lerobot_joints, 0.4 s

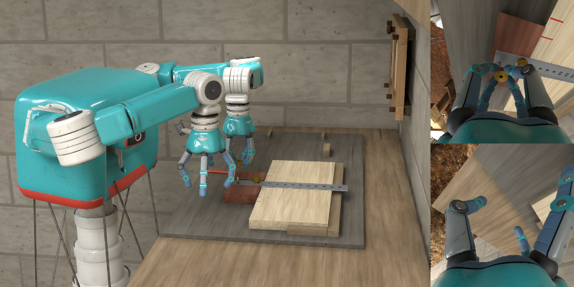R joints 88 68 -60 103 -78 101 -140, 464 -274 141, 0 1 -100, 96 28 1, 70, tips 0 -42 123, 96 0 108, 0 42 123, -96 0 109. L joints 98 29 -67 90 -84 97 150, 439 15 98, 0 0 -100, 38 92 0, 18, tips 0 13 122, 16 0 123, 0 -18 123, -15 0 122. Torso joints 323. Base. Camera 983 -1556 645, -35 89 -29, 93 35 -3
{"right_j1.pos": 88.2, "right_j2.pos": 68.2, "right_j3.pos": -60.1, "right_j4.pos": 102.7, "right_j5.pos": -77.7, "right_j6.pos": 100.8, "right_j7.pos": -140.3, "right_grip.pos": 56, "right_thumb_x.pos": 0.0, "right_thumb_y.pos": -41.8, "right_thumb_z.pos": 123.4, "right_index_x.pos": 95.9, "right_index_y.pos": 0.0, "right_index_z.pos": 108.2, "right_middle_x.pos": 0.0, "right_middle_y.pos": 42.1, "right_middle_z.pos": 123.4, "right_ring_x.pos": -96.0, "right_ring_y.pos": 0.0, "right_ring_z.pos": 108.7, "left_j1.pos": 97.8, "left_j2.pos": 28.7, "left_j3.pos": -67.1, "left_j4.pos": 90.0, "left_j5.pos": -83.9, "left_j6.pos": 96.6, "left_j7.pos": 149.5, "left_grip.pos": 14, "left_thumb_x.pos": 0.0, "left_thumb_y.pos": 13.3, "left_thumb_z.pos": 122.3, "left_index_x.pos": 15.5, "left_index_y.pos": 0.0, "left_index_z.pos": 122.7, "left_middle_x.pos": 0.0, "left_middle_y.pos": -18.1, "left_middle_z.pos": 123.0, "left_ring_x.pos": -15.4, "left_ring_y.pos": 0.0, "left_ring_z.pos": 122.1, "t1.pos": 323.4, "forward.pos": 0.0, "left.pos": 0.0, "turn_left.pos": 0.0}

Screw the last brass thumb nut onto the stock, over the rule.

{"right_j1.pos": 88.2, "right_j2.pos": 68.2, "right_j3.pos": -60.1, "right_j4.pos": 102.7, "right_j5.pos": -77.7, "right_j6.pos": 100.8, "right_j7.pos": -140.3, "right_grip.pos": 56, "right_thumb_x.pos": 0.0, "right_thumb_y.pos": -41.6, "right_thumb_z.pos": 123.6, "right_index_x.pos": 95.8, "right_index_y.pos": 0.0, "right_index_z.pos": 108.9, "right_middle_x.pos": 0.0, "right_middle_y.pos": 42.0, "right_middle_z.pos": 123.3, "right_ring_x.pos": -96.3, "right_ring_y.pos": 0.0, "right_ring_z.pos": 108.5, "left_j1.pos": 96.9, "left_j2.pos": 27.5, "left_j3.pos": -68.0, "left_j4.pos": 89.8, "left_j5.pos": -85.2, "left_j6.pos": 95.0, "left_j7.pos": 152.9, "left_grip.pos": 3, "left_thumb_x.pos": 0.0, "left_thumb_y.pos": -6.9, "left_thumb_z.pos": 109.2, "left_index_x.pos": -16.5, "left_index_y.pos": -4.0, "left_index_z.pos": 98.7, "left_middle_x.pos": 0.0, "left_middle_y.pos": 16.9, "left_middle_z.pos": 96.1, "left_ring_x.pos": 14.6, "left_ring_y.pos": -4.0, "left_ring_z.pos": 100.1, "t1.pos": 323.4, "forward.pos": 0.0, "left.pos": 0.0, "turn_left.pos": 0.0}
